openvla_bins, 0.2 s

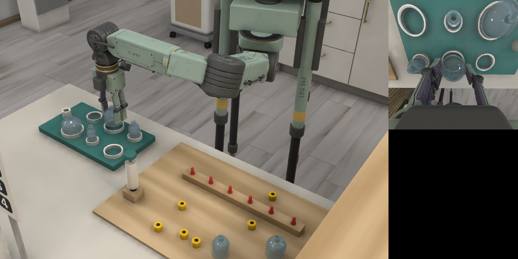R -244 -50 1457, 0 81 58, -80 -35 48, 50. Camera 883, 0 -81 -58

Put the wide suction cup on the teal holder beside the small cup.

128 133 131 128 128 128 86
